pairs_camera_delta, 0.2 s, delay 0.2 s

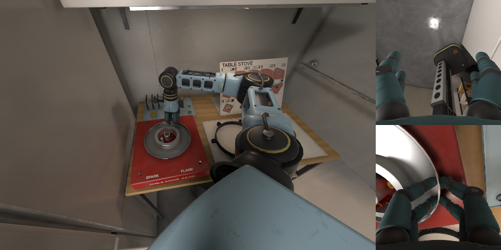R -74 -20 640, -1 73 68, 16 -67 73, 1, tips 19 -9 130, 19 8 131, -19 8 130, -19 -9 131. L -376 444 -53, -1 73 68, -28 -65 70, 112, tips 19 66 131, 19 -66 131, -19 -66 131, -19 66 131. Base. Head -50 47. Camera 1395, 0 -68 -74

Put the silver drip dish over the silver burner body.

R: position x=+0 y=+0 z=+1 rotation rx=+0.4 ry=+0.0 rz=-0.1 grip=+16 thumb thumb_x=+0 thumb_y=-8 thumb_z=+0 index index_x=+0 index_y=+8 index_z=+0 middle middle_x=+0 middle_y=+9 middle_z=+0 ring ring_x=+0 ring_y=-10 ring_z=+0 | L: position x=+0 y=+0 z=+0 rotation rx=+0.0 ry=+0.0 rz=+0.0 | base forward=+0 left=+0 turn_left=+0.0
